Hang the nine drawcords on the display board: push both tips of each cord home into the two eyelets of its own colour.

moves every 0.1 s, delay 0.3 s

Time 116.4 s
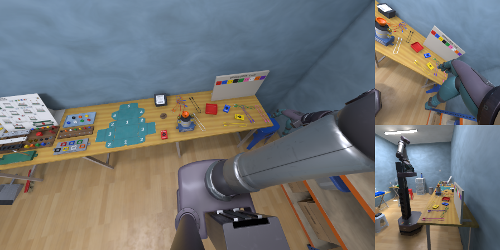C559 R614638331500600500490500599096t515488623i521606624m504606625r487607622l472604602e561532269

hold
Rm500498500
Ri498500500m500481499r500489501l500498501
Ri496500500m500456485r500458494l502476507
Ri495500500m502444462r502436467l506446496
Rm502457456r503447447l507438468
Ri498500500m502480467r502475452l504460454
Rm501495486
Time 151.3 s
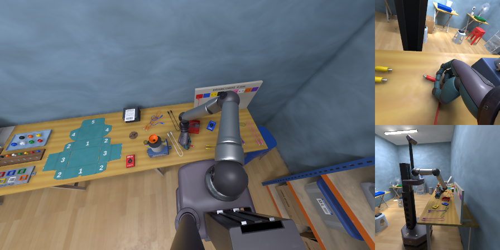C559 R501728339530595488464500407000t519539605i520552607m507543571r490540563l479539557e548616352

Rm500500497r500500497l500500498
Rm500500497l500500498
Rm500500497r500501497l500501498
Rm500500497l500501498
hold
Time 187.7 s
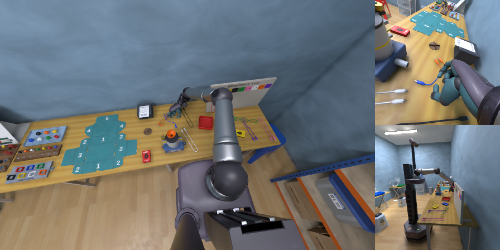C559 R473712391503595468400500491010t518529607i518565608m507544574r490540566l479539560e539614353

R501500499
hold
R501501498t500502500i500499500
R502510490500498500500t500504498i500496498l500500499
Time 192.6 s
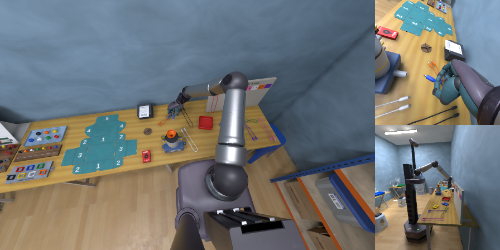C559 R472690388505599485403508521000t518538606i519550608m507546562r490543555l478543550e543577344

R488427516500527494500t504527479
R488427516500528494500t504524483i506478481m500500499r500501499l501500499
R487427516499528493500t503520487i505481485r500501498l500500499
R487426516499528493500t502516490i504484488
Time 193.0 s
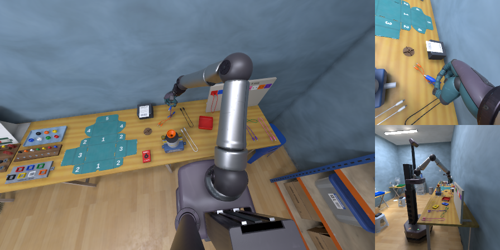C559 R469668393509599488414514549000t518538606i519549608m507545562r489543555l477543550e531557332

R488426516499527493500t502516490i504485488r500501500
R490426515498527494500m500500501r500500501l501500501
R494426510497527494500
R500426503497527495500l501499501
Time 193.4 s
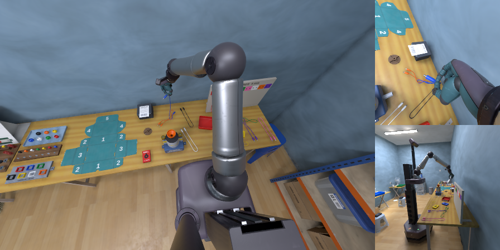C559 R465645398512598484434520572000t518538607i519550608m507545561r490544554l477543549e518547320

R511432490496527496500t502519487i504482485
R524440476496528496500t502518489i504483487
R535454463495528497500
R543469454495528497500t503521486i505481484
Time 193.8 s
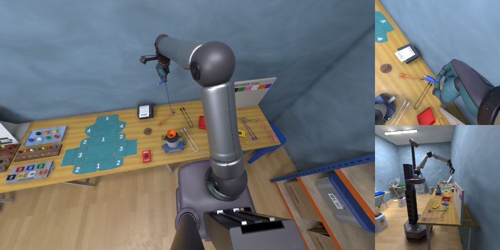C559 R463622401512597477459526587000t518538607i519550608m507545562r490544555l478542550e512543313

R548482448494527498500t503523483i505479481
R551492445494527498500t504526480i506477478
R552497443494527499500t505528478i507475475
R552500443494527499500t505530475i507474472
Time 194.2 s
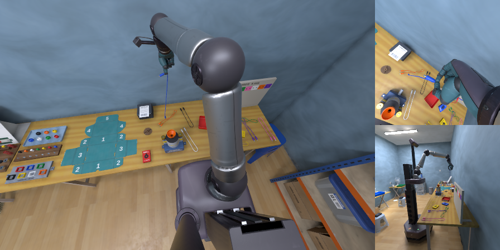C559 R473608390507595470487531594000t518538607i519549608m507545562r490544555l478542551e515535299

R552501443494527500500
R552501443494527500500
R552503443494527501500
R553507444494527501500
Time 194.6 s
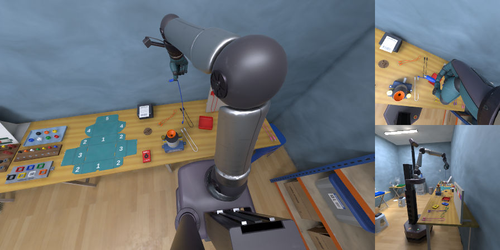C559 R488606373498593463516536592000t518539606i519550608m507545562r490544555l478542551e523529284

R554515447494528502500
R554525453494529503500
R549538464496530505500
R543551477498531507500
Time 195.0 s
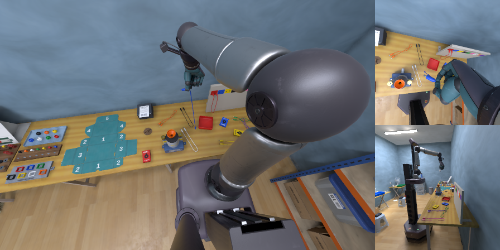C559 R506608353483590460544543579000t517540606i519550608m507545562r490544555l478542551e532527269

R536561492501532509500
R531566504504533510500
R531565514506535510500
R534562521507535510500
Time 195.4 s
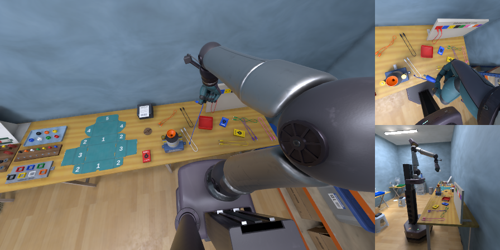C559 R518619345467588465562548562000t517540606i519550608m507545562r490544555l478542551e534527264

R539557525507535509500
R544552529507534508500
R548547531506530506500
R551542533504523504500
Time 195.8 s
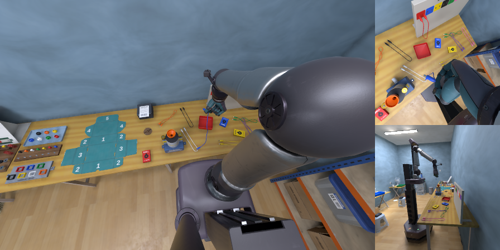C559 R528642351446583489576554535000t517540606i519550608m507545562r490544555l478542551e530527277

R553539535502515503500
R554537536501508501500
R553535538
R551533540
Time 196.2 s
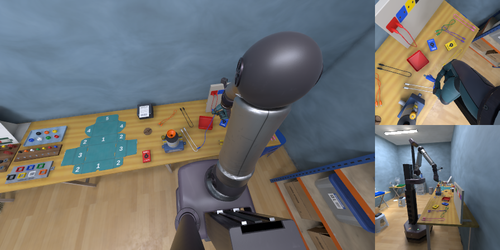C559 R541654361441580508580558517000t517540606i519550608m507545562r490544555l478542551e530532297

R540527541
R525518539
R510509532
R502503522t505525479i507475476
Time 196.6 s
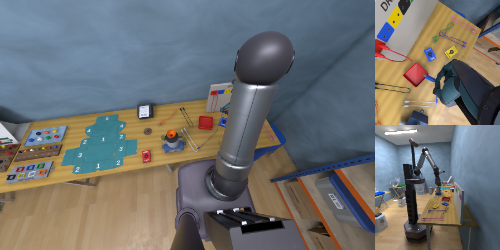C559 R557666373440580511580558513000t517540606i519550608m507545562r490544555l478542551e538542315

R499500512t504522484i506478481m500500498r500501499l500501499
Rt503518487i505481485m500501498r500501498
Rt502515490i503484488
Rt502515490i504484488m500500501r500499500
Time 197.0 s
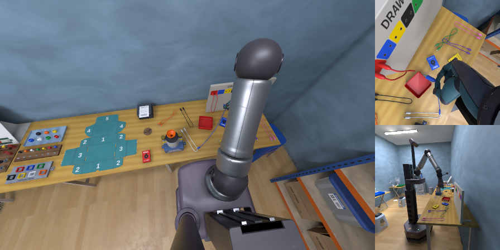C559 R562669383440580511580558514000t517539606i519550608m507545562r490544555l478542550e539546321

Rl501500501
R500500499
Rm500499501r500500501l501499501
hold
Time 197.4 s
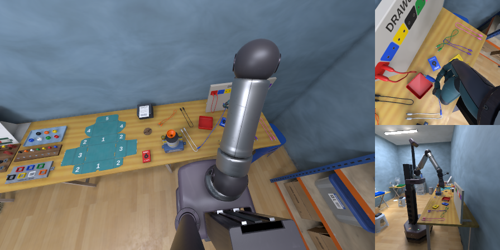C559 R561669384441580511580558514000t518538607i519550608m507546561r490543555l478543550e539547321

hold
R499500499
hold
hold
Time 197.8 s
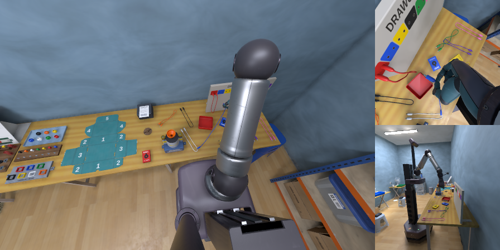C559 R561669384441580511580558514000t518538607i519550608m507545562r490543556l478542551e539547321

hold
hold
hold
hold
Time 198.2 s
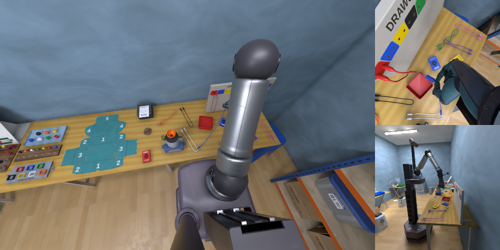C559 R561669384441580511580558514000t518538607i519550608m507545562r490543556l478542551e539547321

hold
hold
hold
hold
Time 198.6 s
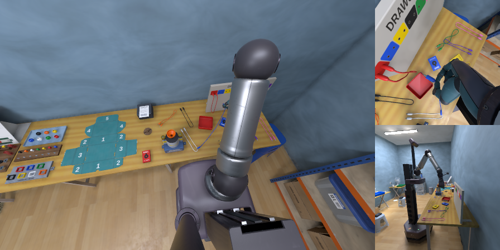C559 R561669384441580511580558514000t518538607i519550608m507545562r490543556l478542551e539547321

hold
hold
hold
hold
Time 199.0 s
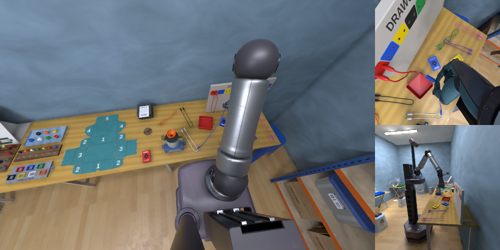C559 R561669384441580511580558514000t518538607i519550608m507545562r490543556l478542551e539547321

hold
hold
hold
hold
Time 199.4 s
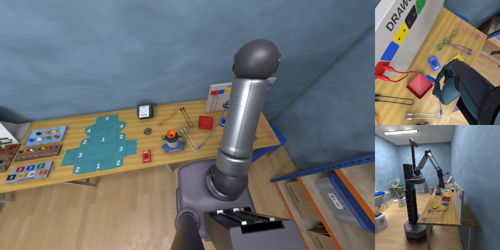C559 R561669384441580511580558514000t518538607i519550608m507545562r490543556l478542551e539547321

hold
hold
hold
R499500512504500501500
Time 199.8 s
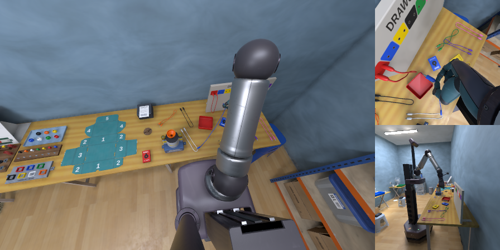C559 R561669384441580511580558514000t518538607i519550608m507545562r490543556l478542551e539547321

R498501525509499501500
R496501539514498502500
R495502547516498503500
R494501546513498503500
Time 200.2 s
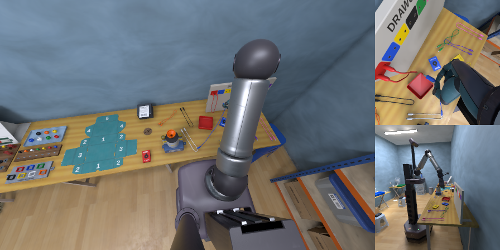C559 R561669387440579513580558516000t518538607i519550608m507545562r490543556l478542551e540547322

R494500542t503519488i505482486
R495500531t503522485i505480483
R496499522t502518488i504482486
R497499514t502516490i504484488
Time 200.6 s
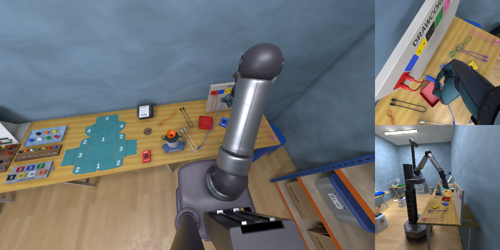C559 R559670402437575523578557526000t518538607i519550608m507545562r490543556l478542551e545551326

R498499510
R499500507
R499499507
R499499507500501500500
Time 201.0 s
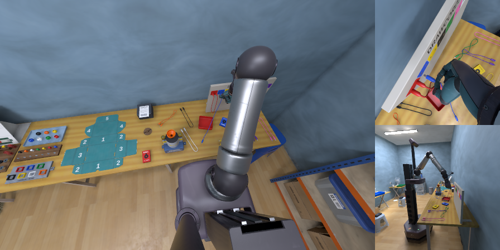C559 R558670408437574523578557526000t518538607i519550608m507545562r490543556l478542551e544554328

R498499508499502500500
R498499509498503499500
R497498511498503499500t502514492i503486490m499500502r500500501l500500501
R497498512498504499500t501511494i502488492m499500503r500499502l501499502
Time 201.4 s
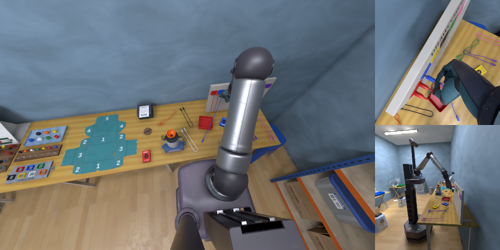C559 R558670411437574523578557525000t518538607i519550608m507545562r490543556l478542551e543555330

R496497513498504499500t501510494i502489492m500499504r500499503l501499503
R496497511t501511494m500499504r500499503
R496497509t501512493i502488491l500499502
R497498505501499500500m500500502r500499502
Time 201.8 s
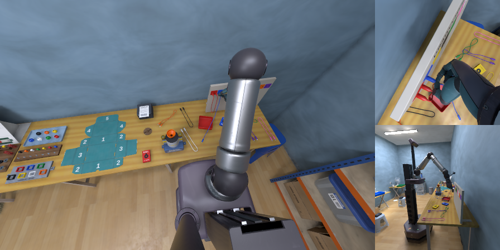C559 R557670413439576524579557521000t518537607i520550608m506544565r490542558l479541552e539557332

R499499502503497501500t502513493i503487491l500500501
R499499501t502514492i503486490
hold
Rt502515491i503486489
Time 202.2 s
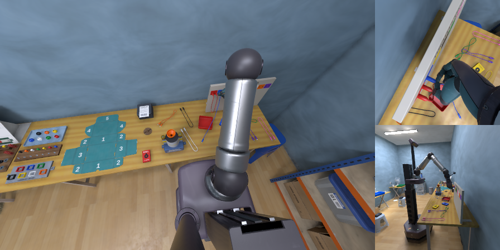C559 R557670413439576524579557520000t517537607i519550608m506544568r490541560l478540554e539557333

Rt502516491i503485489
hold
Rt502517490i503484488
Rr500500499
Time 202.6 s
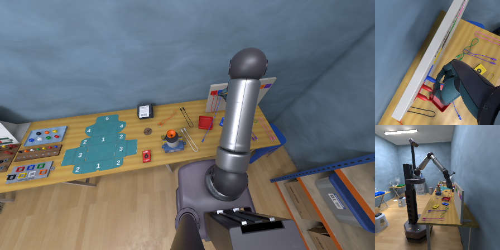C559 R557670413438575524579558522000t517537607i519550608m507544568r490541561l478540555e541556332

hold
R499499501t502511493i502492492m500500501r500500501l501500501
Rt500500499i499505498m500500502r500499504l501499503
R500499500t500493500i498514500r500499505l500499504
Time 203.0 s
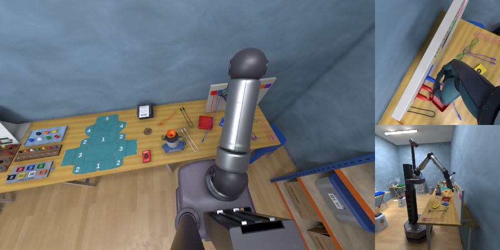C559 R557670413438575524579558522000t517537607i520550608m507544568r490541560l478540555e541556332

R501498499t500491501i498515500m500500502r500499505l500499504
R504495496t500490501m500500502r500500502l500500502
R507491493t500496500i499504500m500500502r500500501
R510487490m500500504
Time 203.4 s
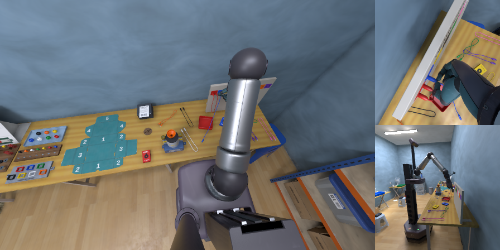C559 R557670413438575524579557523005t517532606i518561607m507544570r490540565l479539558e541556331

R513486484499500500500t500501500i500499500
R515487472498502499500
R516487461497503499500t500501500
R516489452496504499500
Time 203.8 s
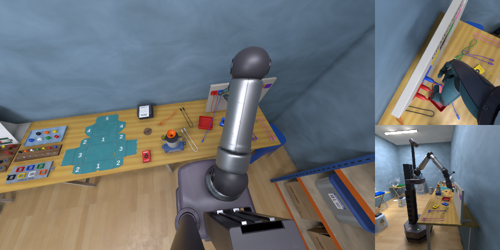C559 R560667410438575524579557523011t517528606i517565607m507544574r490540566l479539559e542554329

R515490450496504499500
R512492457496504499500
R509494467
R506496478498502500500
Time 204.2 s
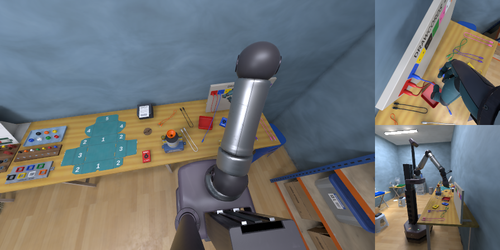C559 R565663397440577523580557518010t517529606i518565607m507544574r490540566l479539559e542547322

R504498487
R502499493
hold
hold
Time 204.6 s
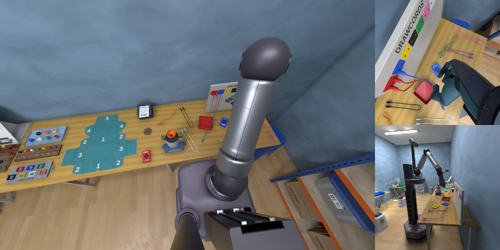C559 R567662389441577523581557514010t517529606i518565607m507544574r490540566l479539559e542544317

hold
R495504495500493498500
R490509491501485496500
R485515487502475494500
R482518484503468493500
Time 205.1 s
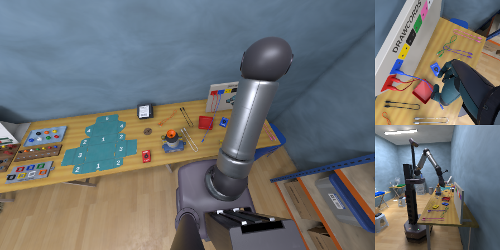C559 R567662388441578522581557514010t517529606i518565607m507544574r490540566l479539559e542544317

R480520482504463492500
R479520482505461492500
R478521482506460492500
R477521482507461493500
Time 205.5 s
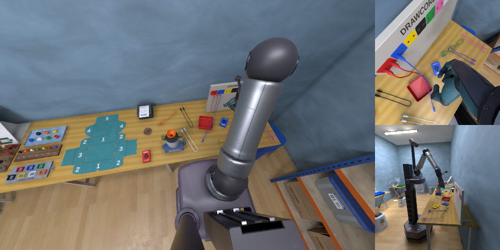C559 R562668383442581506576551540010t517529606i518565607m507544574r490540566l479539559e546544316

R477521482508461494500
R477521481508461495500
R478520481509460496500
R478521482509460497500
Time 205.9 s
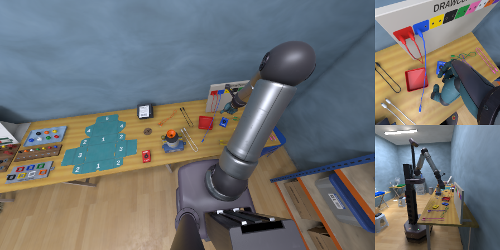C559 R555675377450586488555542572010t517529606i518565607m507544574r490540566l479539559e557545314

R478521482510460498500
R478522483510461499500
R478522483511461500500
R478523483510461501500
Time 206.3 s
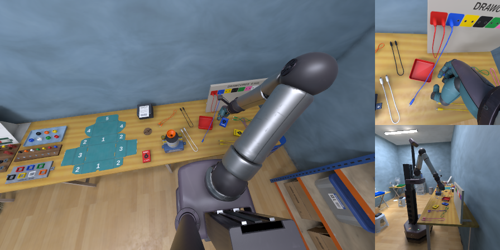C559 R549682371462590477520532592010t517529606i518565607m507544574r490540566l479539559e572551312

R479524484510461502500
R480526485510461503500
R481528486510461504500
R482529486509461505500
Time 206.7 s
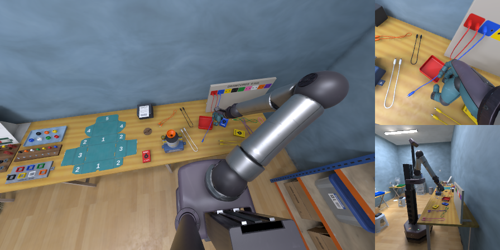C559 R541690365474593473474521594010t517529606i518565607m507544574r490540566l479539559e588563311

R484530488509461506500
R486531489508461507500
R489533491507462507500
R491534492505466506500
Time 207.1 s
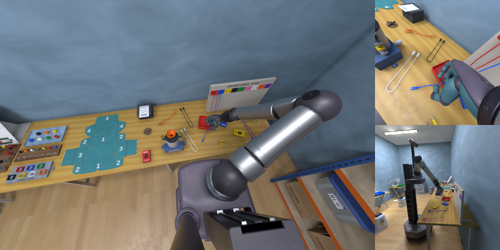C559 R536699362480594472440511579010t517529606i518565607m507544574r490540566l479539559e599580311

R494532494503476505500
R495528496502486503500
R498519497
hold
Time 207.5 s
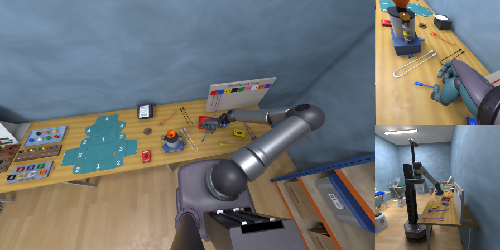C559 R533709359484595471414502552010t517529606i518565607m507544574r490540566l479539559e604598314

hold
hold
hold
R495510491t500503500i500497500
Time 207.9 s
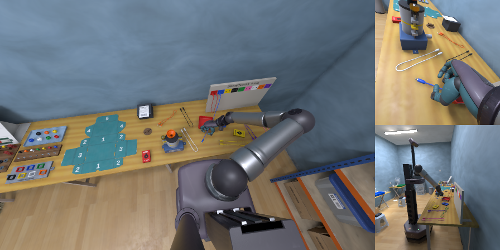C559 R533714359485595471412500547010t517529606i518565607m507544574r490540566l479539559e604603315

R491521484t500503499i500497499m500500499
R490532480t500502500i500497500m499500500
R491534483t501504498i501496498m500500499r500500499l500500499
R495530489t500500501i500499501m500500501r499500500l500500501
R497522494t501504498i501496498m500500499r500500499l500500499
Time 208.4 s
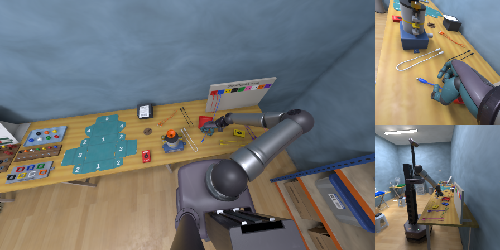C559 R531719355485595471412500547006t517532606i518563607m506544574r490540566l479539559e605607315

R499514497t500498501i500501501m500500501r500500501l500500501
Rt500499501
hold
Rt499502502i500498502
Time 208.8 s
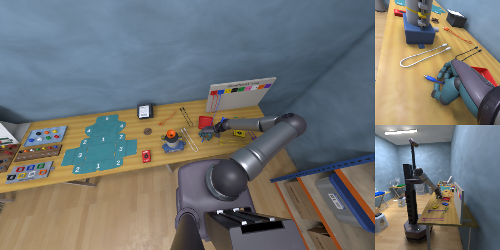C559 R530727353485595471412500547003t518534605i518560606m506544574r490540565l478539559e605614316

hold
Rt499503502i500497502
Ri500496501
Rt499503501i500496501
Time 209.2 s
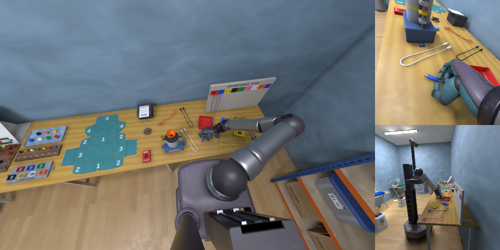C559 R530727353485595472412500547002t518535605i519559607m506543574r490540566l478539560e604614316

Ri500496501
Rt499497501i500496501
Ri500496501
Ri500496500
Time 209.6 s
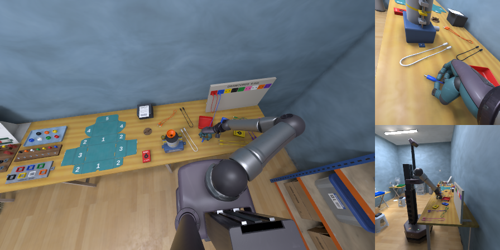C559 R530727353485595472412500547000t518537606i519555607m506543574r490540566l478539560e604613316

Ri500496500
hold
Rt500505498i501496498m500500499r500500499l501500499
Rt501511495i502491494m500500497r500500497l501500497
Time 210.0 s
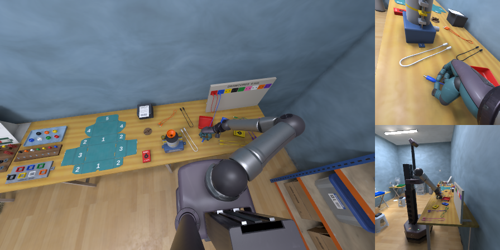C559 R530727353484595472412500547000t518536605i519552607m506543574r490540566l478539560e605614316

Rt501515492i503487491
Rm500500497r500500497
Rm500500497r500500497l500500498
Ri503488493m500500497r500500497l501500498
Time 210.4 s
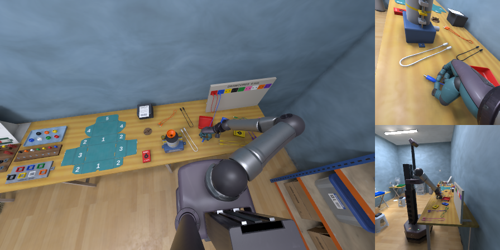C559 R530727353485595472412500547000t519537605i520551606m507544573r490540564l479539558e604614316

Rm500500497r500500497l501500498
Rm500500497r500500497l500501498
Rm500500497l500500498
Rt501514493m500500497r500501497l500500498
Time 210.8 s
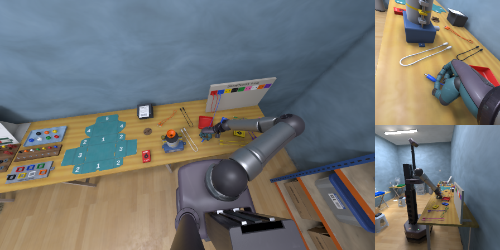C559 R530727353485595472412500547000t519537604i520550606m507544569r490540561l479539555e604614316

R500499499t502521487i504482486m500500497l500501498
R501494499t504527480i506477479m500501498
R501485500t504528480i506476479m500501498r499501499
R501474501500501500500t504526480i506477480r499501499l500501499
